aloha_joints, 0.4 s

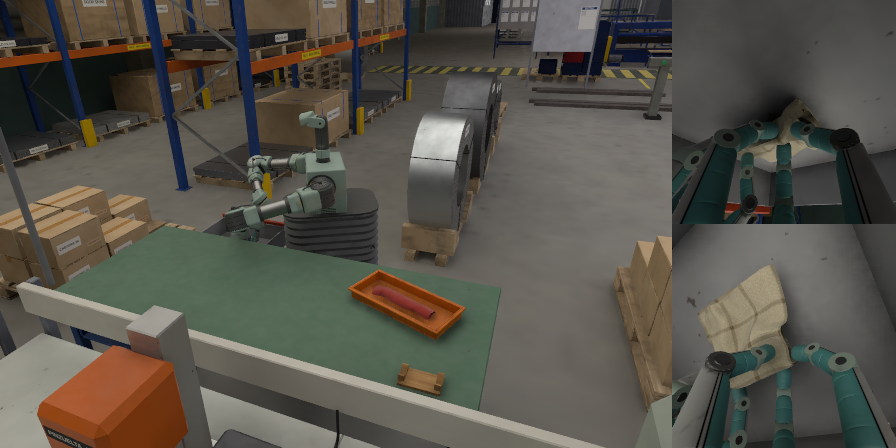R joints 84 33 -117 129 -162 93 75, 421 -143 715, 35 -4 -94, -93 -9 -35, 22, tips 0 -20 146, 16 9 146, -16 9 146. L joints 82 15 -110 104 -134 60 142, 462 -63 717, 18 -35 -92, 54 82 -21, 16, tips 0 17 146, 14 -8 145, -13 -8 145. Torso joints 266. Base. Camera 121 2012 1814, -6 -90 -43, -100 9 -3
[1.435, 0.257, -1.912, 1.807, -2.340, 1.050, 2.477, 0.12, 0.000, 0.017, 0.146, 0.014, -0.008, 0.145, -0.013, -0.008, 0.145, 1.464, 0.572, -2.047, 2.248, -2.833, 1.616, 1.311, 0.15, 0.000, -0.020, 0.146, 0.016, 0.009, 0.146, -0.016, 0.009, 0.146, 0.266, 0.000, 0.000, 0.000]

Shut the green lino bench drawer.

[1.629, 0.145, -1.923, 1.717, -2.077, 1.241, 2.350, 0.18, 0.000, 0.023, 0.147, 0.020, -0.011, 0.147, -0.020, -0.011, 0.147, 1.615, 0.668, -1.946, 2.189, -2.434, 1.581, 1.078, 0.21, 0.000, -0.023, 0.146, 0.020, 0.011, 0.147, -0.020, 0.011, 0.147, 0.266, 0.000, 0.000, 0.000]
